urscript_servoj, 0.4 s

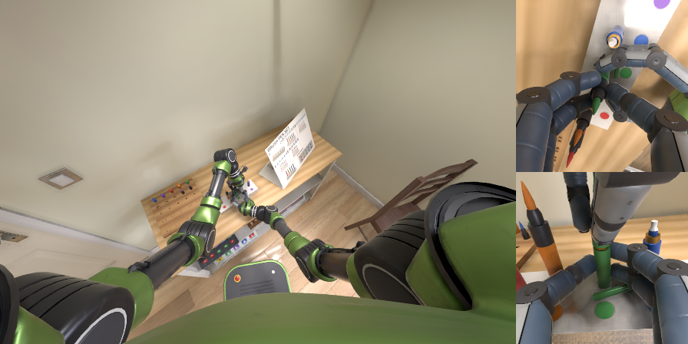R joints -19 3 52 113 -54 -38, 544 49 66, 88 46 -10, 46 -89 0, 8, tips 0 -12 144, 12 13 146, -12 13 146. L joints -18 22 72 27 -111 66, 544 46 111, 8 14 -99, -74 -65 -15, 3, tips 0 11 145, 12 -10 146, -12 -9 146. Torso joints 747. Base. Camera 103 -11 939, 53 -8 -84, -15 -99 0
servoj([-0.3355, 0.0529, 0.9023, 1.9760, -0.9485, -0.6576]) # right
rq_move(239) # right
set_thumb([0.000, -0.012, 0.144]) # right
set_index([0.012, 0.013, 0.146]) # right
set_middle([-0.012, 0.013, 0.146]) # right
servoj([-0.3118, 0.3899, 1.2525, 0.4733, -1.9386, 1.1571]) # left
rq_move(248) # left
set_thumb([0.000, 0.011, 0.145]) # left
set_index([0.012, -0.010, 0.146]) # left
set_middle([-0.012, -0.009, 0.146]) # left
set_torso([0.747])
set_base([0.000, 0.000, 0.0000])

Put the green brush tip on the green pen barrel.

servoj([-0.3351, 0.0495, 0.9051, 1.9761, -0.9499, -0.6592]) # right
rq_move(255) # right
set_thumb([0.000, 0.009, 0.134]) # right
set_index([0.012, -0.007, 0.136]) # right
set_middle([-0.012, -0.007, 0.136]) # right
servoj([-0.2985, 0.3672, 1.2889, 0.4950, -1.9069, 1.1839]) # left
rq_move(249) # left
set_thumb([0.000, 0.012, 0.145]) # left
set_index([0.012, -0.011, 0.146]) # left
set_middle([-0.012, -0.010, 0.146]) # left
set_base([0.000, 0.000, -0.0004])
